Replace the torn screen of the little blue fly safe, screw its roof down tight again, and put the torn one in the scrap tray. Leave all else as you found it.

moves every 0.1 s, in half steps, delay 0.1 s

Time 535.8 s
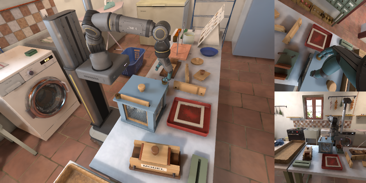C542 R518608397461585535563553443051t512508605i520571605m505571605e445549422

R498500477500334500500e512542472
R500500477500334500500e517542475
R506500480500334500500e523540481
R510500482499334501500e526538486
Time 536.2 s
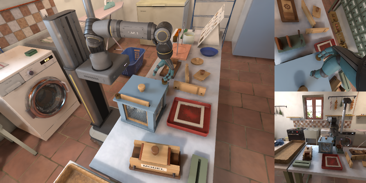C542 R516608392448585492584553513051t512508605i520571605m505571605e446555417

R514500483499334501500e527534491
R519500488499334501500e526530495
R520500492500334500500e523524495
R521500496500334500500e518520496
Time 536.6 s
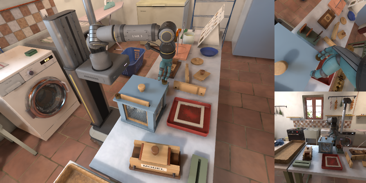C542 R519608388473585454543553573051t512508605i520571605m505571605e450561415

R518506499500360500500
R513520502500408500500
R504524501500478500500
R493520498500550500500
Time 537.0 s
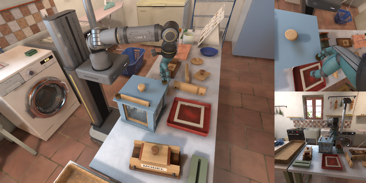C542 R523609387514585449479553582051t512508605i520571605m505571605e452564415

R486514497500604500500
R483512497499634501500e489490500
R482510498499646501500i501505501e483488500
R482510501499652501500i501506501m500503502
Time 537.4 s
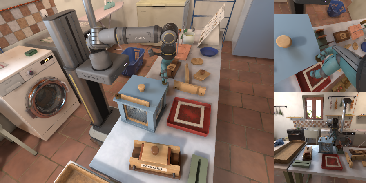C542 R521610388495585448509553585047t512508605i519566605m506569604e451562415

R484510504500652500500i502508501
R486510508500654500500i502509500
R487510510499652501500i502510500m499504502e479470510
R491510511500654503500
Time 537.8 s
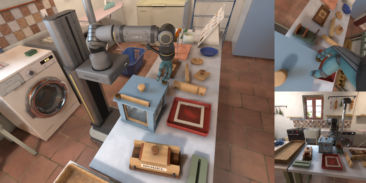C542 R518610390460585467567552553047t512508605i520566605m506569604e448559415

R494512514500652503500i502511500m499504502
R497512514501654501500i502511500
R500512514501652501500i502512500m499504502e491464522
R504512513501654501500e497466525
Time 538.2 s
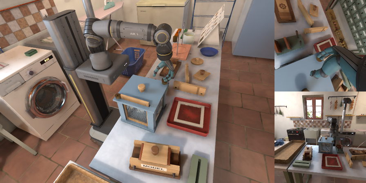C542 R517610394448585506585552489048t512508605i520567605m506570605e445553418

R508512511503652503500i501513499e502470525
R513514510503654503500e508474528
R511506509503630503500i501513499
R507492504503586503500i501513499
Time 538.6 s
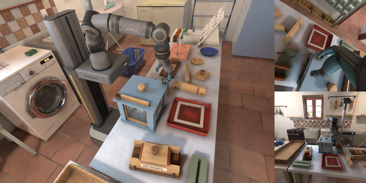C542 R519609397469586542552552432049t512508605i520568606m505570605e445548422

R503486503497544500500i501513499
R501488496489518497500
R503494492473508493500m500499500
R504504487454504487500i500498500m500498499
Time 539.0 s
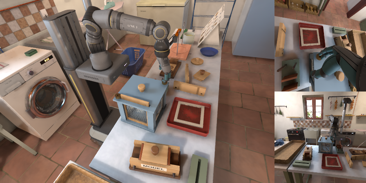C542 R520608398486586549524551417056t512508605i521579605m505573607e446545426

R504512485438502482500i499491501
R505520482427500479500i499490501m501498499
R504526485434498481500
R503538489451498486500
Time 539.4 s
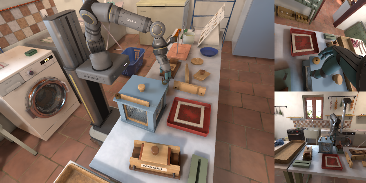C542 R521610395494597523525524406052t512508605i520574605m505571606e443538434

R501538496472498491500
R501528499
R501514499494500497500
hold
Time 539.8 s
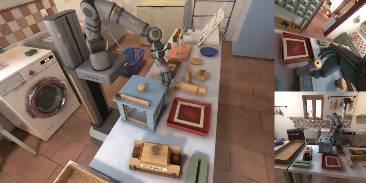C542 R522615393500600501527501404051t512508605i520571606m506571606e444535439

R500502500
hold
hold
R497500497t500502500i500498500m500497500
Rt500504500i500496500m500495500
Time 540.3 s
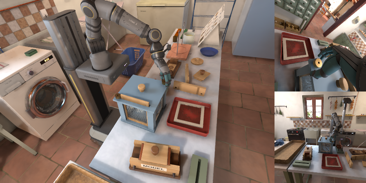C542 R522616393501600500527500404051t512508605i520571606m506571606e444535439

R496500496i500495500m500495500
Rt500504500i500495500m500494500
Rt500504500i500495500m500494500
Rt500504500i500495500m500494500
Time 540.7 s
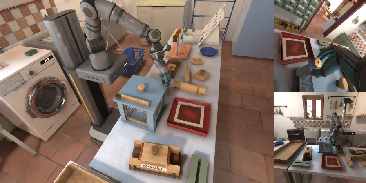C542 R521616393500600500527500404041t513512605i520566606m506564606e444535439

Rt500504500i500494500m500494500
Rt500504500i500494500m500494500
Rt500504500i500494500m500494500
Rt500505500i500494500m500494500
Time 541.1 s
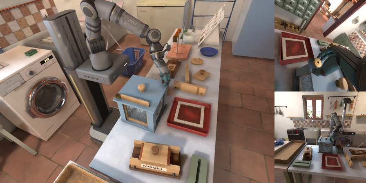C542 R521616393500600500527500404030t513516605i520559606m506558606e444535439

Rt500505500i500499500m500499500
Rt500505500m500500499
Rt500501500i500497500m500497499
Rt500506499i499493499m499493498
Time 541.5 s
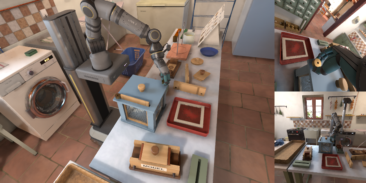C542 R521616393500600500527500404024t513521605i520558606m506557606e444535439

Rt501511497i499490498m499490497
Rt501515495i498490497m499490496
R500500500500506500500i499492497
R500498500500534500500t501516496i499491498m500491497e520512489
R501498499500568500500
R501498499500594500500
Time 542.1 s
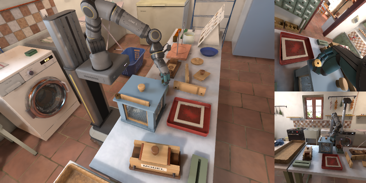C542 R521616393500600500523500403021t512521604i520554605m505553605e445536439

R501500499500602500500
R500500500499578501500t506517496
hold
Rt510517496
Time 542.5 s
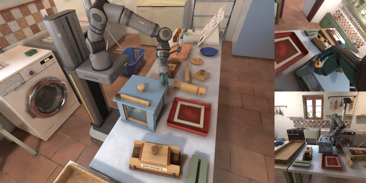C542 R522616392501600500474500403020t507521604i521553606m506554606e454541436

R499500501500506500500
hold
hold
Rt511516496i497492497
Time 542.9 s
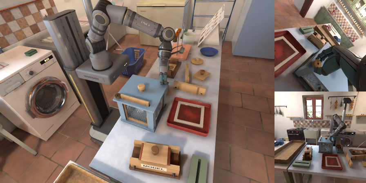C542 R521616393500600499467499406019t508522604i521553606m506553606e456542436

Rt506508498i499496498m499495498
R500498500t499500500i501500500m500499500
Rt499499500i501501500m500501500
Rt500499500i500502500m500502500
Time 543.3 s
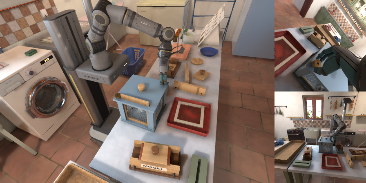C542 R521616393500600499467500406021t508521604i521554606m505553606e456542436

Rt501498500i499502500m500502500
Rt501497500i499503500m500503500
Rt502493500i499509500m500509500
R500500497t503490500i499513499m500512499
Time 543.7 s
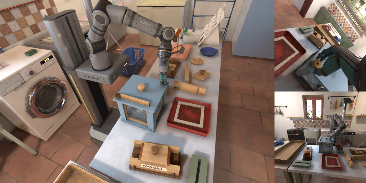C542 R522616393500600500466500406027t508518604i521557606m506557606e456542436

Rt504493500i499510499
hold
hold
Rt501500500
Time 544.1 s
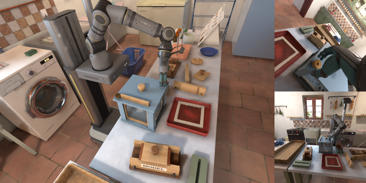C542 R522616392500600500466500406045t512510604i520568605m506568605e456542436

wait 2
R500484500t500498500i500502500m500503500
R500468500t500492500i500508500m500508500
R499438501t500488500i500512500m500512500
R493416504e477480514
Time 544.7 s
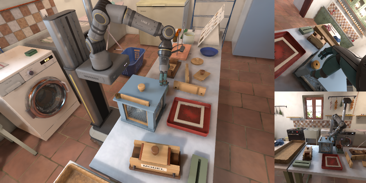C542 R522613393500600499466500406054t512506604i520573605m506573605e456542436

R476402518i500506500
R454402533
R433422551
R423446561
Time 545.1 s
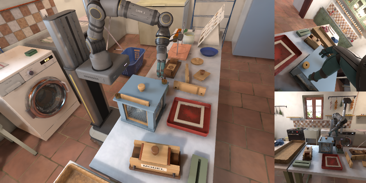C542 R518599395501600499466500406070t512498604i520581605m506580605e451537440

R428472555501500501500
R444486543
R464496526
hold
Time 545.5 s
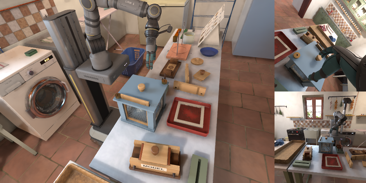C542 R507594404501600499466500406070t512498604i520581605m506580605e441530452

hold
hold
hold
hold
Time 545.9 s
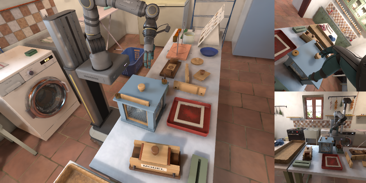C542 R506594405500600500466500406070t512498604i520581605m506580605e439529454

hold
hold
hold
hold
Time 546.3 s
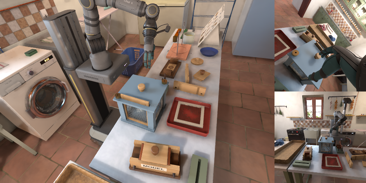C542 R506594405500600500466500406070t512498604i520581605m506580605e439529454

hold
hold
hold
hold
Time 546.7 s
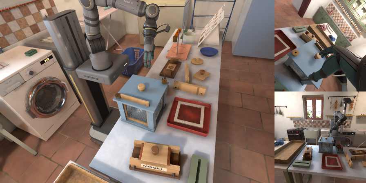C542 R506594405500600500466500406070t512498604i520581605m506580605e439529454

done
